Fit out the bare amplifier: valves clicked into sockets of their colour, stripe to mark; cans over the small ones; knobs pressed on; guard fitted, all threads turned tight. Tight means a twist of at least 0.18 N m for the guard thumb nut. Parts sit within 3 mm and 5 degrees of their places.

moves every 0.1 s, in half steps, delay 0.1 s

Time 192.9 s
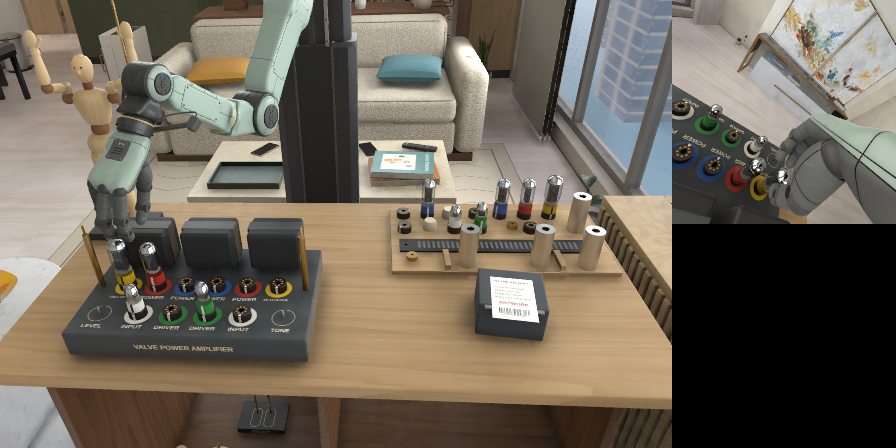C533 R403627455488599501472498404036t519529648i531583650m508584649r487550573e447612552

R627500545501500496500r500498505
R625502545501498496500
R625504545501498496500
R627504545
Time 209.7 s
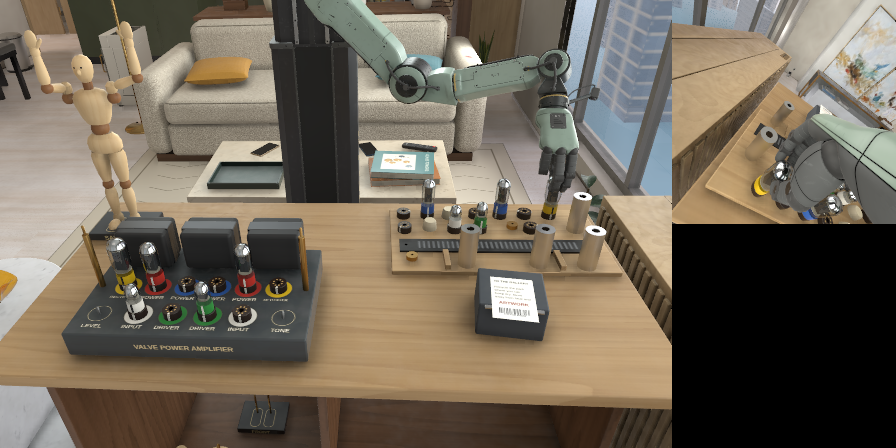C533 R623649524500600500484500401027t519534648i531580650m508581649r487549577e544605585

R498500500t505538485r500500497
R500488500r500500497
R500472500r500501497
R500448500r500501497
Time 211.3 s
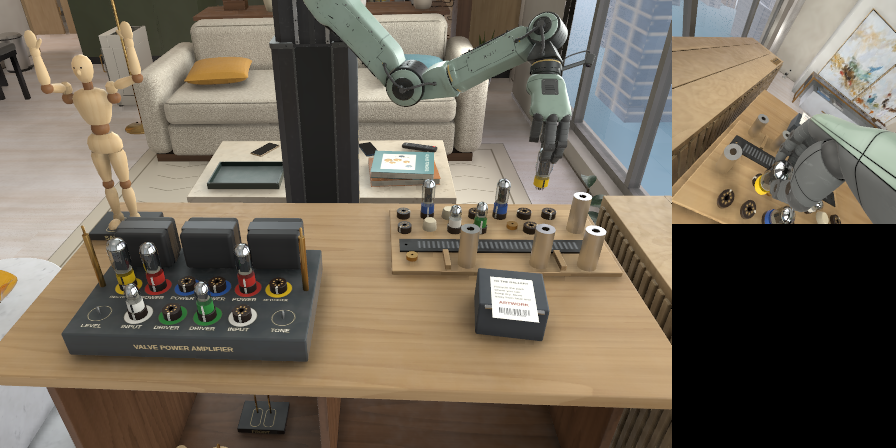C533 R610627518500600500483500401027t519535648i530580650m507580649r487551568e542606581

R387466441
R384470439498500502500
R384474439496500501500
R384478439496500501500
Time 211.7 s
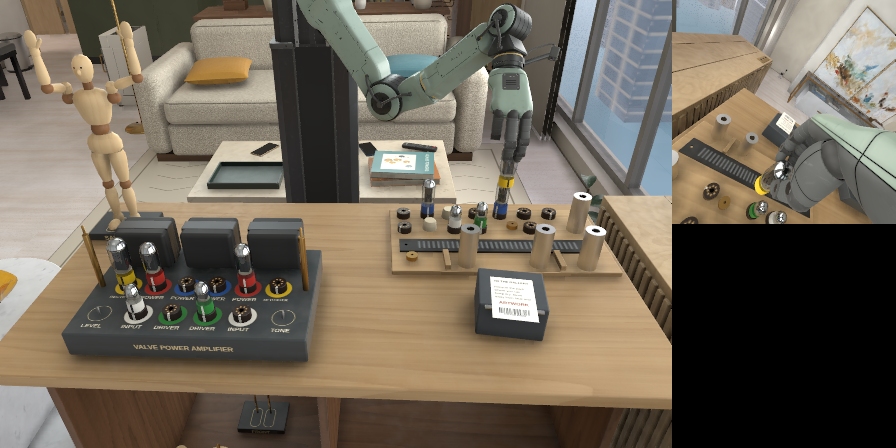C533 R585620506500600499483499401027t519535648i530580650m507580649r487551568e529613576

R382480439496498503500
R382480439498500502500
R383482441498502500500
R383484443
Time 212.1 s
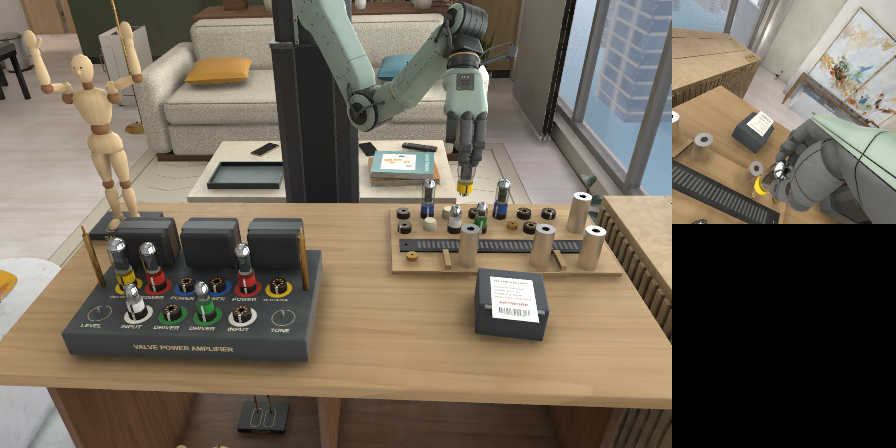C533 R559615492501600497484497401027t519535648i530580650m507580649r487551568e517617570

R383486443500504502500
R381486444
R381488444500504502500
R379490446502506502500
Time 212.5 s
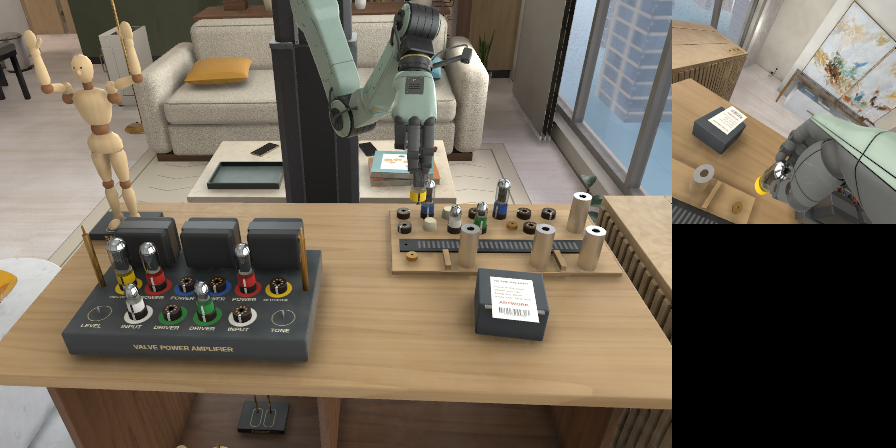C533 R533612480500600497482498402027t519535648i530580650m507580649r487551568e505619563

R379490446502506502500
R380492448502506502500
R380496448
R379502446500504502500
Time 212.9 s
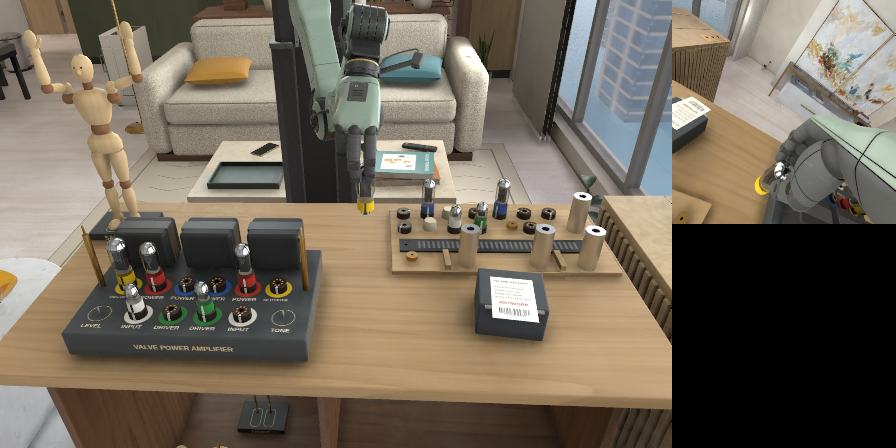C533 R506611469500600500478500402027t519535648i530580650m507580649r487551568e494617555

R381508446498504502500
R385520445498504502500
R391536444
R408558445500500500500i498480493
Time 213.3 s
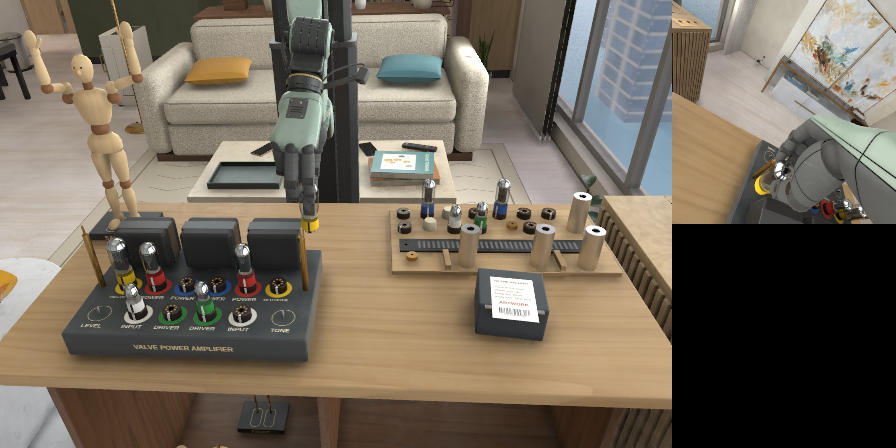C533 R480614457499600500476500403027t519535648i530580650m507580649r487551568e481615549

R429574447
R458574461498500498500
R482562479
R497536493
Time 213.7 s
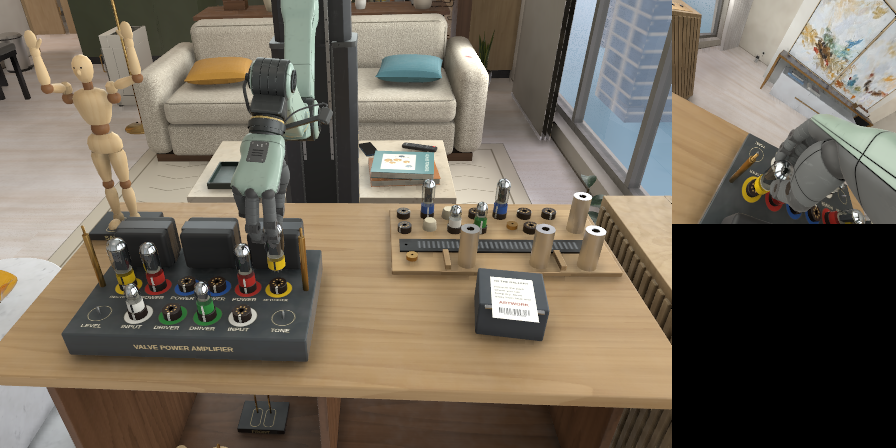C533 R466629447500600501476501403026t519535648i531580650m507580649r487551568e473616549

hold
hold
hold
hold
hold
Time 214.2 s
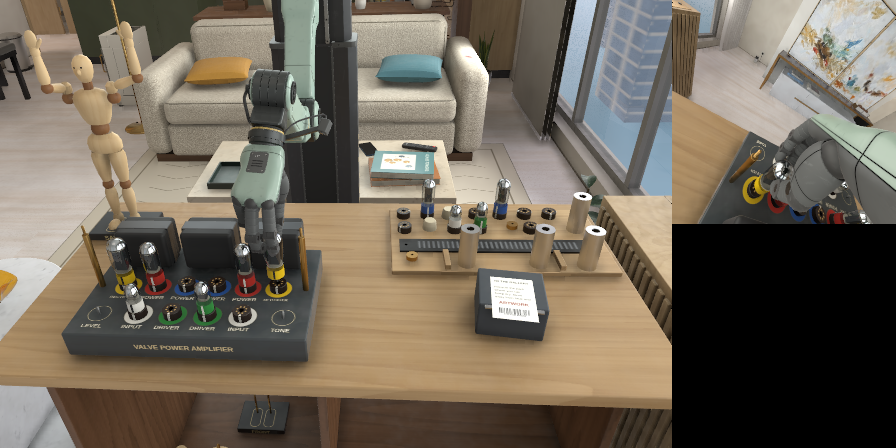C533 R466632446500600500476500403026t519535648i531580650m507580649r487551568e473617551

R503502504498498500500
R503504506496498501500
R501508504496500501500
R500512502
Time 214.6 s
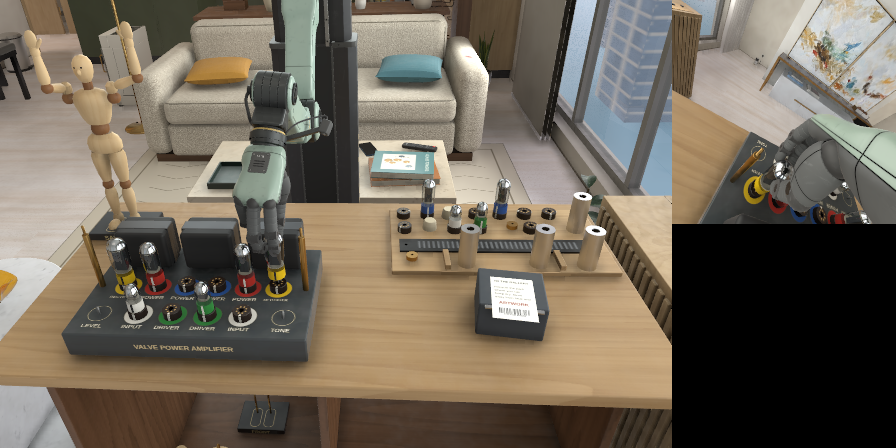C533 R466632447500600498477498403026t519535648i531580650m507580649r487551568e473618553

R500514500
R500514502
hold
hold
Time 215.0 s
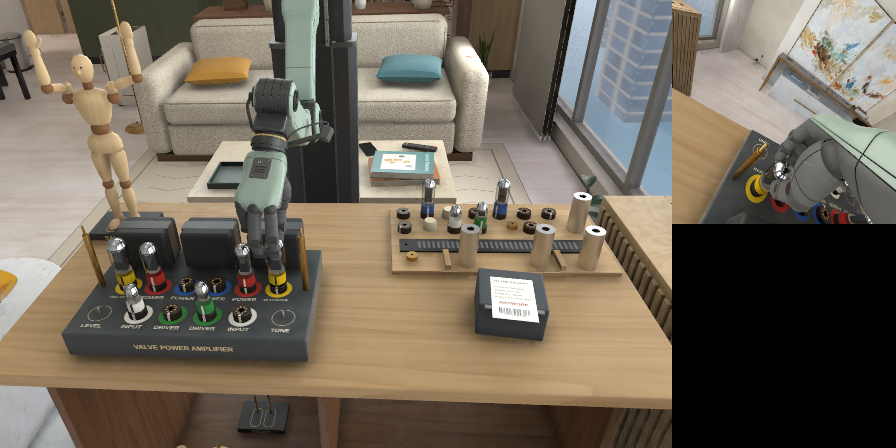C533 R466635447500600498477498403026t519535648i531580650m507580649r487551568e473619554

R500500500
hold
hold
R500504500
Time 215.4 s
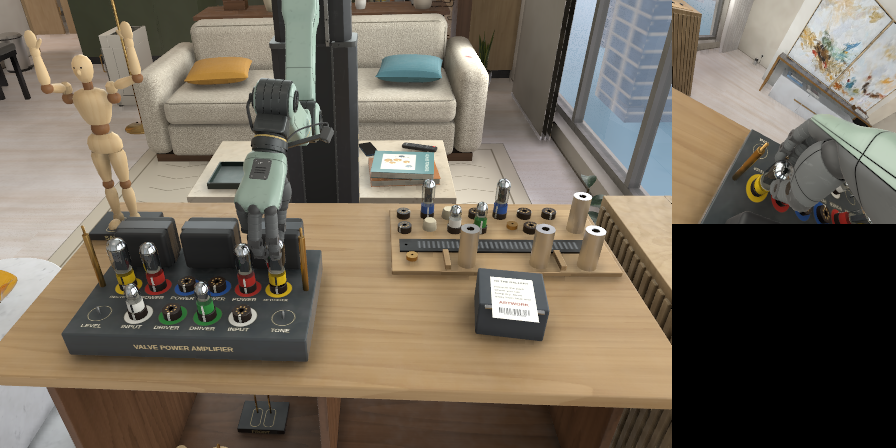C533 R466636447500600498477498403026t519535648i531580650m507580649r487551568e473619555

R500508498
R500514498
R500516500
R500522502
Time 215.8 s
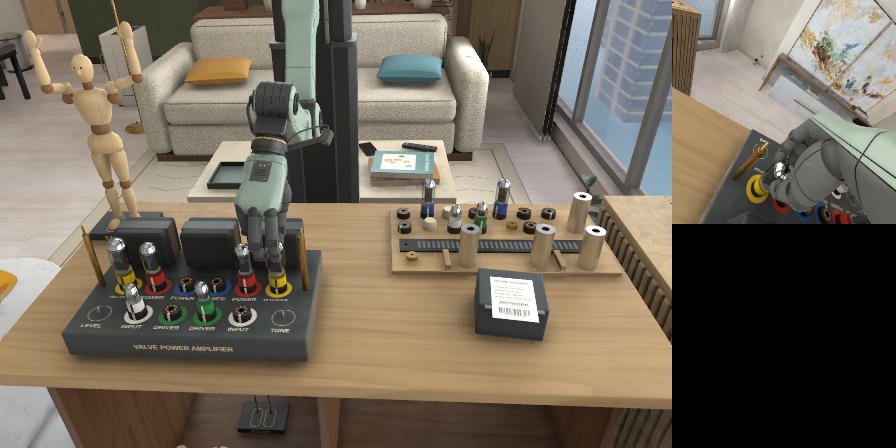C533 R466637447500600497477497403026t519535648i531580649m507580649r487551568e473619555

R500528500t506537485i496479493m500482493
R500532500
R500534500t505538484i498482494
R500536500
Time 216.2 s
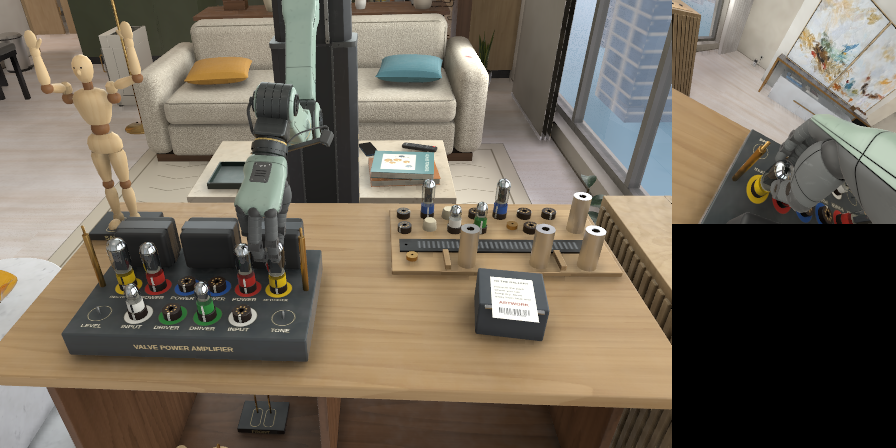C533 R466637447500600496477496403026t518535648i530580649m507580649r487551568e473619555

R500538500
R500540500
R500538500
R500526500
R500512500
